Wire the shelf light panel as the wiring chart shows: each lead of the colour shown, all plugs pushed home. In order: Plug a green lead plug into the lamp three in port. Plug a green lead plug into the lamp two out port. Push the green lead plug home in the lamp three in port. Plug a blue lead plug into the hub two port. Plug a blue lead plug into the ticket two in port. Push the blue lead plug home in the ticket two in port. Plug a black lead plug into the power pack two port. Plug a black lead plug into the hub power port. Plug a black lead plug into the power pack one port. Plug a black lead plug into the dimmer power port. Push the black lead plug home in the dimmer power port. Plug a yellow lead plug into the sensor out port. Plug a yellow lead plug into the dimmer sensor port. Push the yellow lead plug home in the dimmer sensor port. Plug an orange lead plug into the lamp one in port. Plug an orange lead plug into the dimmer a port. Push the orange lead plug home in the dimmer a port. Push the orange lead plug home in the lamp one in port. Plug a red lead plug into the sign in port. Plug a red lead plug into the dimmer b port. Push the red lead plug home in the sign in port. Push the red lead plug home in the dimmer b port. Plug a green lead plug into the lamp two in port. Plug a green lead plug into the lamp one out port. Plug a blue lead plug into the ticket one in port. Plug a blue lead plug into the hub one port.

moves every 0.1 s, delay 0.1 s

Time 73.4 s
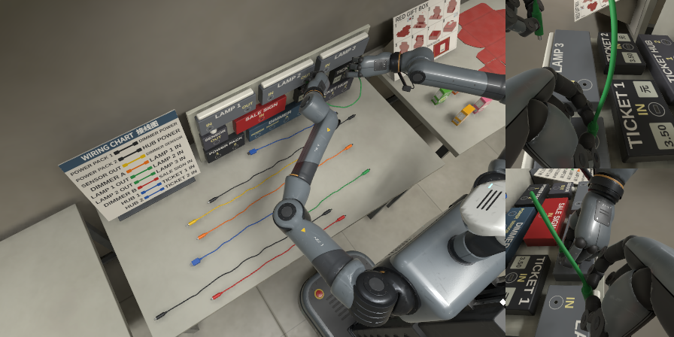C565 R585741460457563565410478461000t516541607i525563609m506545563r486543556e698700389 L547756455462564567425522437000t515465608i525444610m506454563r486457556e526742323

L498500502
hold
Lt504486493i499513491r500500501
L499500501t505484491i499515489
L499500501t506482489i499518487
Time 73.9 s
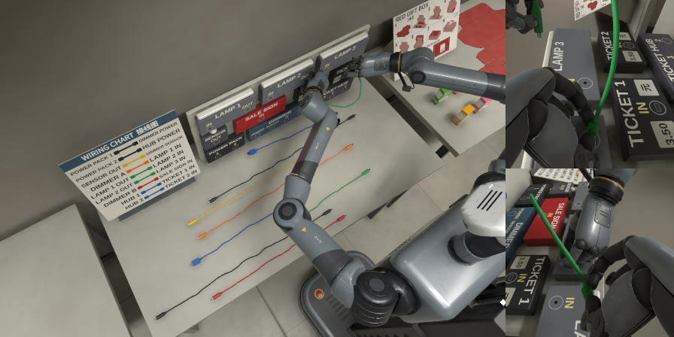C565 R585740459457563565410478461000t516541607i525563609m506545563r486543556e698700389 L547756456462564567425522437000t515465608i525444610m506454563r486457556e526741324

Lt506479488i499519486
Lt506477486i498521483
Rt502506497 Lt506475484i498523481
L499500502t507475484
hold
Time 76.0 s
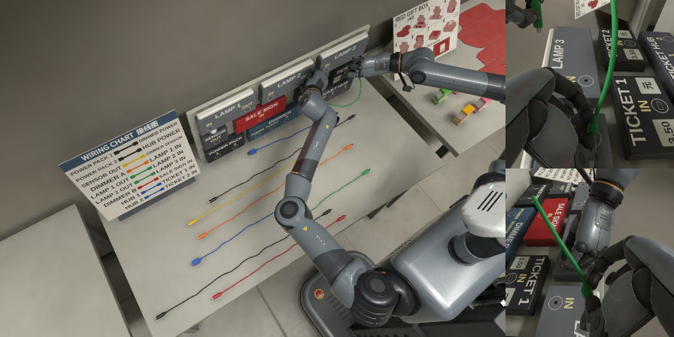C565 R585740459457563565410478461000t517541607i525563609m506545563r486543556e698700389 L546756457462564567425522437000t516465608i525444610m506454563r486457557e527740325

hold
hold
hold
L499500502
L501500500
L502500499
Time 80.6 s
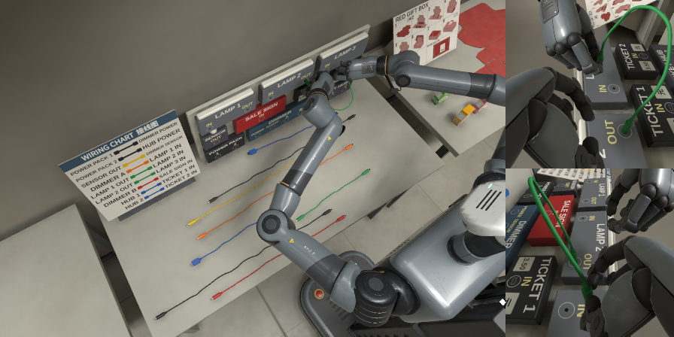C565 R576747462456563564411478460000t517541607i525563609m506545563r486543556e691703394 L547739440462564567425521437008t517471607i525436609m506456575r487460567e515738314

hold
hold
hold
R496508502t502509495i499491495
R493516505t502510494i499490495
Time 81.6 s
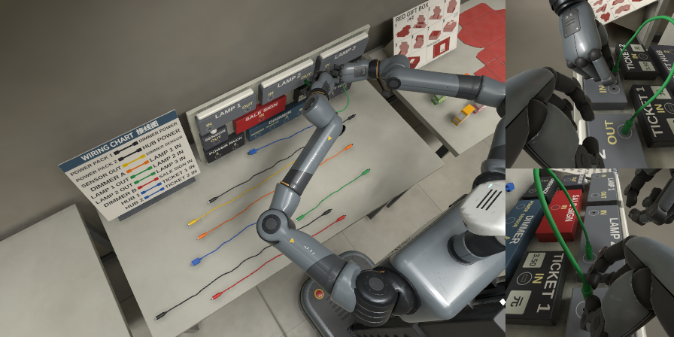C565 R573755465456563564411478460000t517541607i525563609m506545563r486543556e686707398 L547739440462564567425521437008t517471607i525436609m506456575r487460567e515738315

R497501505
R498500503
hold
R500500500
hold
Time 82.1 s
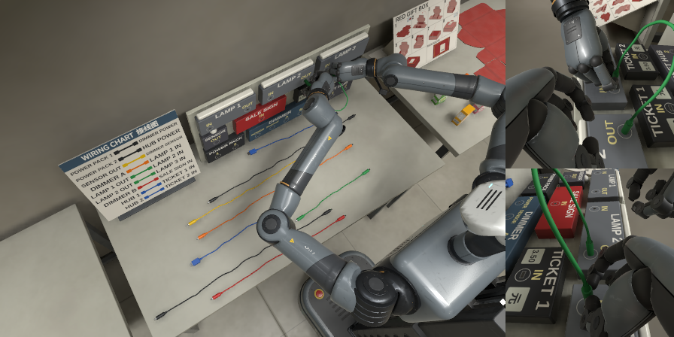C565 R571756467456563564411478460000t517541607i525563609m506545563r486543556e685709399 L547739440462564567425521437008t517471607i525436609m506456575r487460567e515738314

hold
R498499502
R497499504
R497500503
R498499503
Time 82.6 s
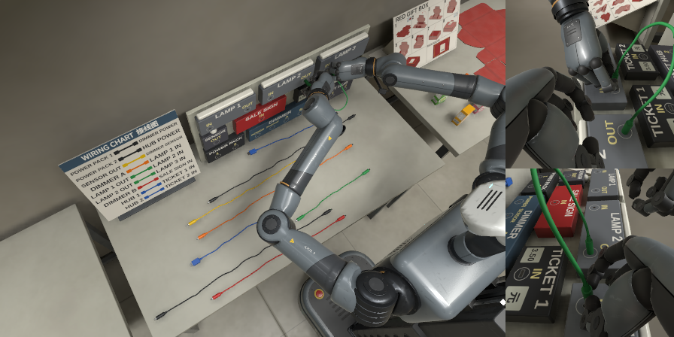C565 R571756468456563564411478460000t517541607i525563609m506545563r486543556e684710399 L547739440462564567425521437008t517471607i525436609m506456575r487460567e515738314

R499499503
R499499502
hold
R499500501t502512493i499488494
hold
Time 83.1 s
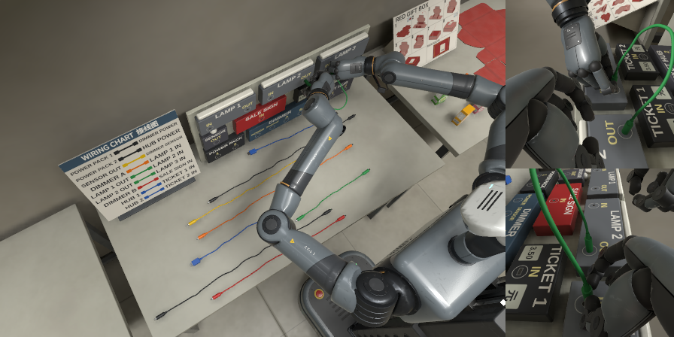C565 R570756469456563564411478460000t517541607i525563609m506545563r486543556e683711400 L547739440462564567425521437008t517471607i525436609m506456575r487460567e515738314

Rt503513492i499487493
Rt504517489i499484490
R501501498t504519488i498482489
R503502496t505521486i499480487
R503504496t504517489i499483490e502493498
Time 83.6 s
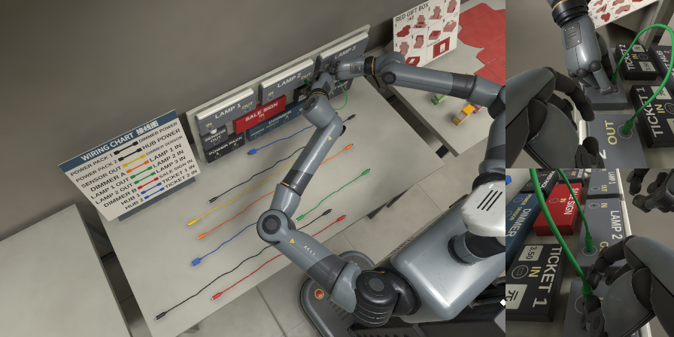C565 R570756469456563564411478460000t517541607i525563609m506545563r486543556e683710399 L547739440462564567425521437008t517471607i525436609m506456575r487460567e515738314

R502505497t503513492i499487493m500500499r500501499e500494499
Rt502511493i499489494e500499500
hold
hold
hold
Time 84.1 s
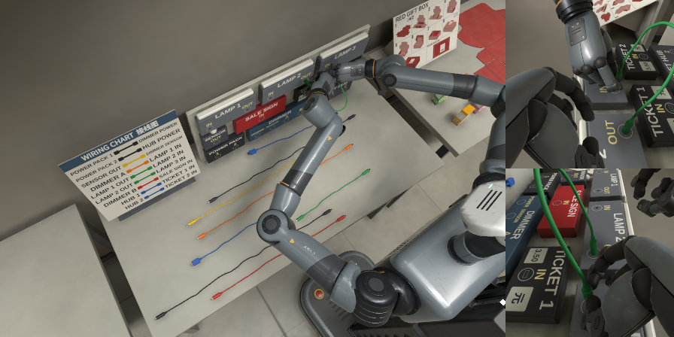C565 R571757468456563564411478460000t516541607i525563609m506545562r486544555e683709399 L547739440462564567425521437008t517471607i525436609m506456575r487460567e515738314

R499500501
R499500502
R499500503
R498499503
R498500503
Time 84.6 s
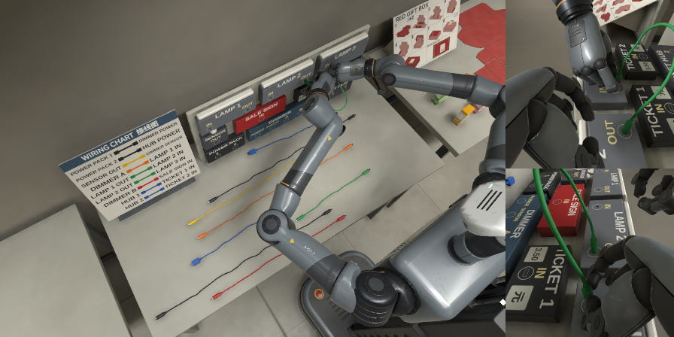C565 R571758469456563564411478460000t516541607i525563609m506545562r486544555e683710399 L547739440462564567425521437008t517471607i525436609m506456575r487460567e515738314

R499500502
R499500502
hold
R498500502t504512493i499488494m500500501r500499501
Rt505515491i499486493
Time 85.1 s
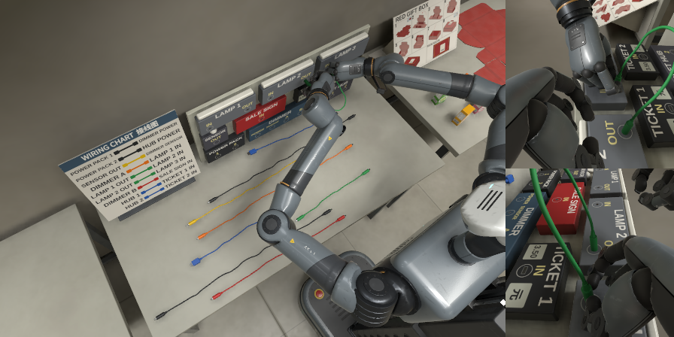C565 R570758470456563564411478460000t516541607i525563609m506545562r486544555e682711400 L547739440462564567425521437008t517471607i525436609m506456575r487460567e515738315

Rt505517489i499484491
R499500502t505519487i498482490
Rt506521485i499480488
Rt506523483i498478486
hold
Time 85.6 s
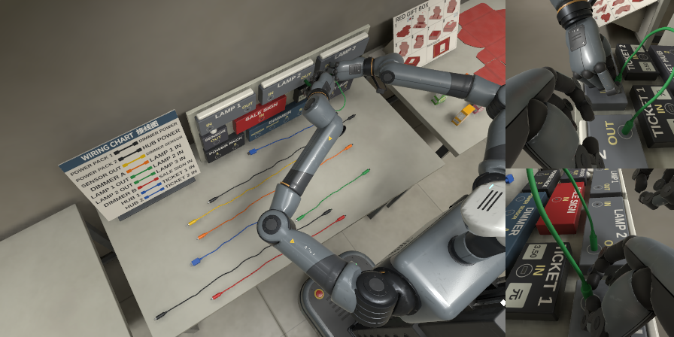C565 R570758470456563564411478460000t516541608i525563609m506545563r486543556e682711400 L547739440462564567425521437008t517471607i525436609m506456575r487460567e515738315

hold
R498500503
R498500504
hold
hold
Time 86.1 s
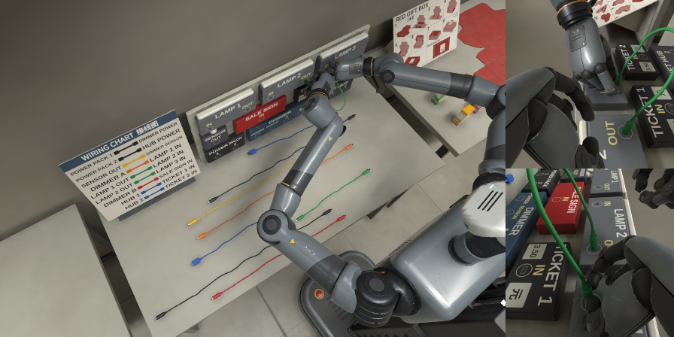C565 R570758470456563564411478460000t516541607i525563609m506545563r486543556e681711400 L547739440462564567425521437008t517471607i525436609m506456575r487460567e515738315

R498500504
hold
R498500505
hold
hold
hold
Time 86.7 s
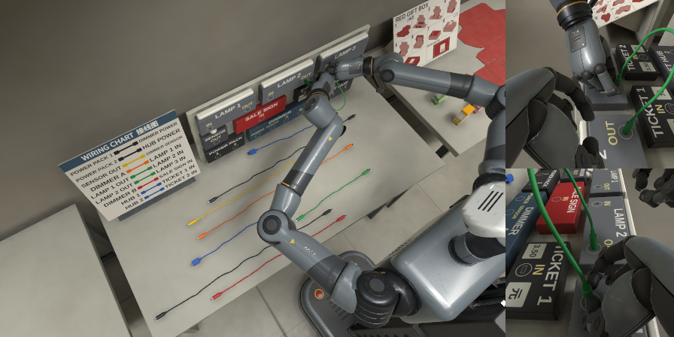C565 R570758470456563564411478460000t516541607i525563609m506545563r486543556e681712400 L547739439462564567425521437008t517471607i525436609m506456575r487460567e515738314

R498499505
R497498505
R497498505
hold
R497499505
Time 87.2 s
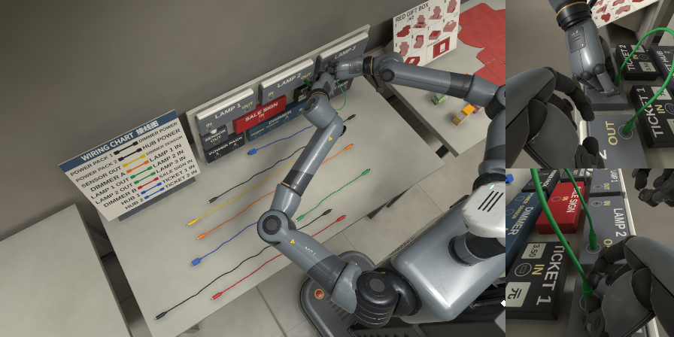C565 R570757470456563564411478460000t516541607i525563609m506545563r486543556e681711400 L547739439462564567425521437008t517471607i525436609m506456575r487460567e515738314

hold
hold
hold
R497499505505501493500
R496499505509501486500
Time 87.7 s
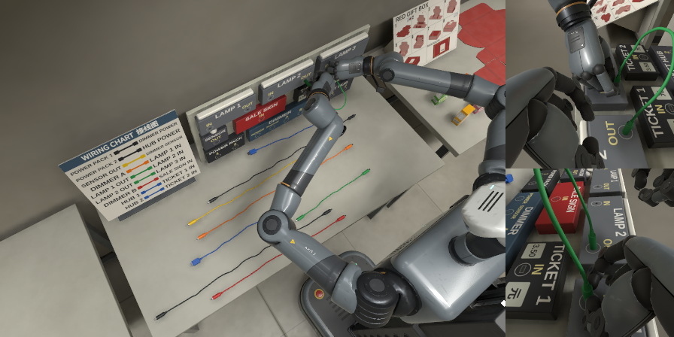C565 R570757470457564564410480460000t516541607i525563609m506545563r486543556e681711400 L547739439462564567425521437008t517471607i525436609m506456575r487460567e515738315

R496498504510501484500
R496499504511500484500
R497499504511500484500t507524482i498479487
R497499504509500487500
R498500505502500498500
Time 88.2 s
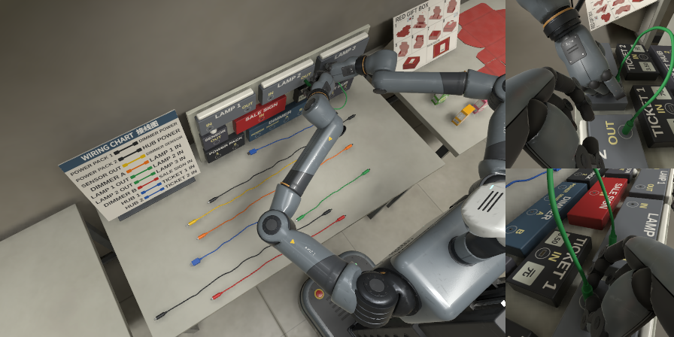C565 R569757471476560576410515460000t516541608i525563608m506545563r486543556e675700400 L547739439462564567425521437008t517471607i525436609m506456575r487460567e515738314

R499500505495501509500
R499500506491501515500
R499500506490500517500
R499500506490500517500
R499501506490501516500
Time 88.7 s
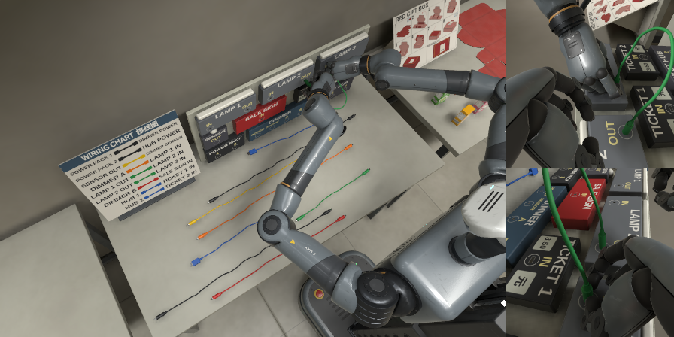C565 R569757471464563568409492459000t516541607i525563608m506545563r486543556e677702400 L547739439462564567425521437008t517471607i525436609m506456575r487460567e515738314

R498501505490501516500
R498501505492500515500
R498501505499500504500
R497500504506501492500
R497499504506501492500
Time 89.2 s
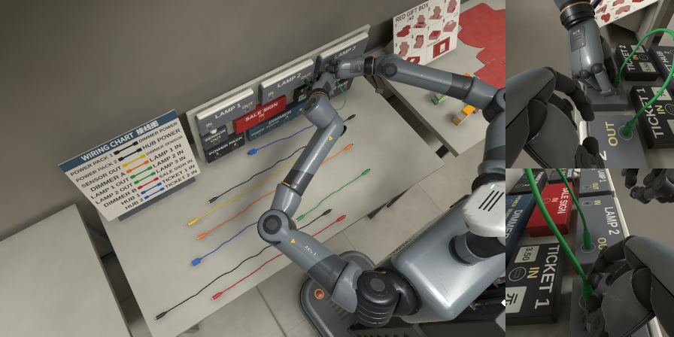C565 R569757471453563562412472461000t516541607i525563608m506545563r486543556e682716400 L548739440462564567425521437008t517471607i525436609m506456575r487460567e515738315

hold
hold
hold
R497500504504500493500
R496500504509500486500e484468501
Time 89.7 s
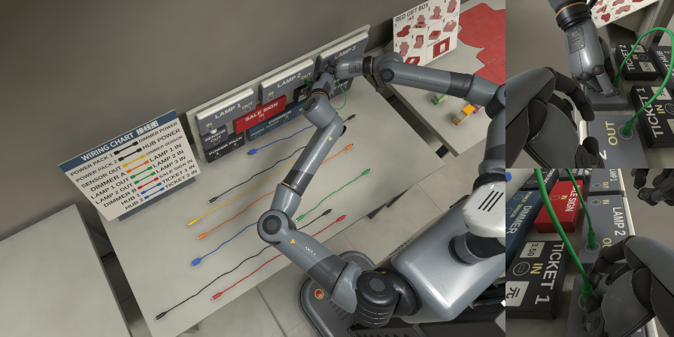C565 R569757471457563565410479460000t517541607i525563608m506545563r486543556e681711400 L547739439462564567425521437008t517471607i525436609m506456575r487460567e515738314

R496499504511500483500e481463499
R497499504510501483500e482472499
R497500504510501484500e486482499
R497500505509500486500
R498500505502500497500
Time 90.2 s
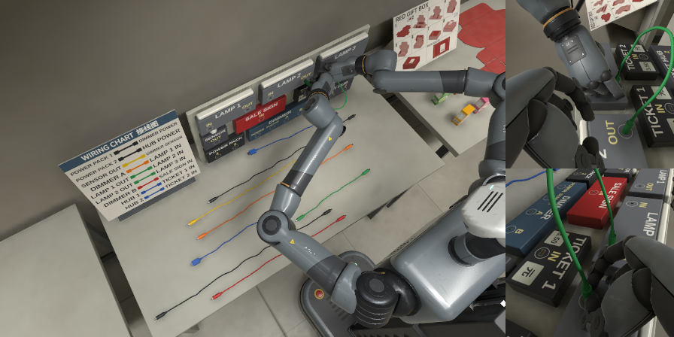C565 R569756471476560576410514460000t517541608i525563608m506545563r486543556e673696400 L547739439462564567425521437008t517471607i525436609m506456575r487460567e515738314

R499500506495501510500
R499501507491501516500
R499501507490500516500
R498501506490500516500
R498502506490501517500 L499502502
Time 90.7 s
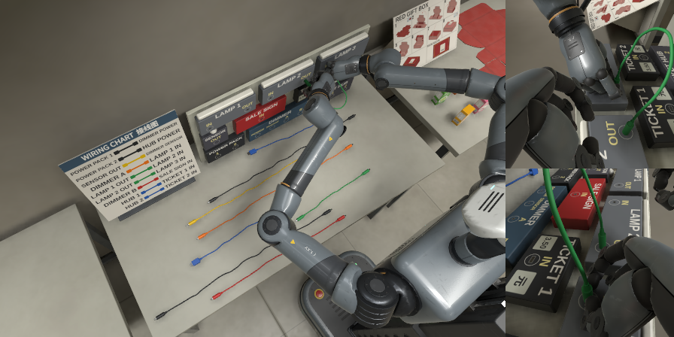C565 R569757471464564568409492459000t516541607i525563608m506545563r486543556e676700400 L547739439462564567425521437008t517471607i525436609m506456575r487460567e515738314

R498501506491501517500
R498501506492500514500
R497500506499500503500
R497500505506501492500
R497499505506501492500
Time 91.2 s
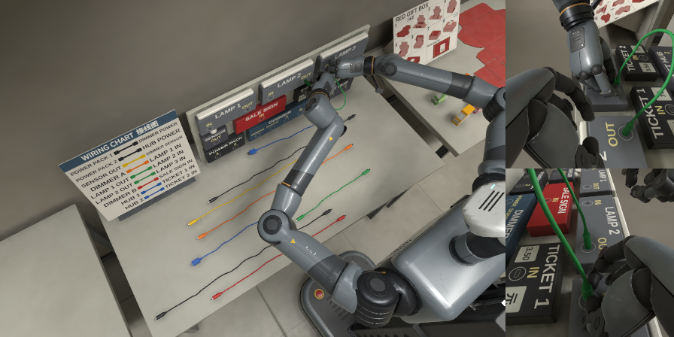C565 R569757471453563562412473461000t517541607i525563608m506545563r486543556e681715400 L548739439462564567425521437008t517471607i525436609m506456575r487460567e515738315

Rt507524481i498479488
hold
hold
R496500505504500493500e490483501
R496500505509500486500e483466500
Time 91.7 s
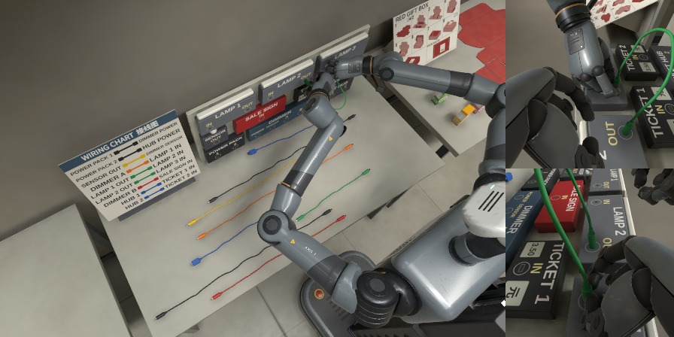C565 R569757471457563565410480460000t517541607i525563608m506545563r486543556e680710400 L547739439462564567425521437008t517471607i525436609m506456575r487460567e515738314

R496500504511501484500
R497500504510501484500
R497499505510500484500e484481498
R498500505509500486500e490496501
R499500506502501497500
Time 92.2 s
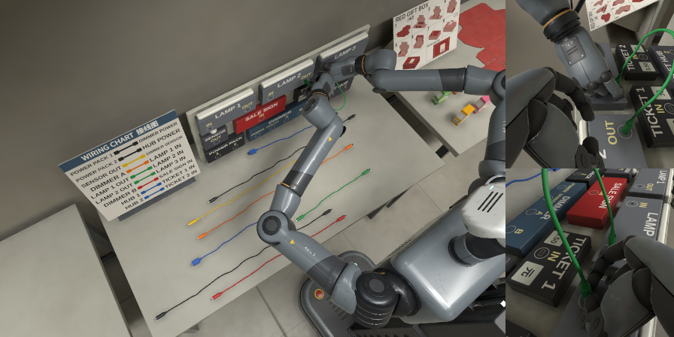C565 R569756471476560576410514459000t518541607i525563609m506545563r486543556e671693399 L547739439462564567425521437008t517471607i525436609m506456575r487460567e515738314

R500501506495501509500
R500501507491500515500
R499501507490500517500
R499502506490501517500
R499502506490501517500
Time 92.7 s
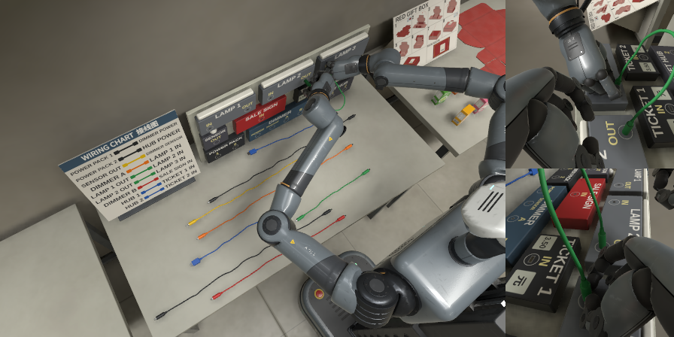C565 R569757471464563568409492459000t518542606i525564610m506545563r486543556e675699400 L547739439462564567425521437008t517471607i525436609m506456575r487460567e515738314

R499501506491501516500
R499501506492501514500
R498500505499500503500
R497500504506500492500t505522484i498477486
R498500504505501492500
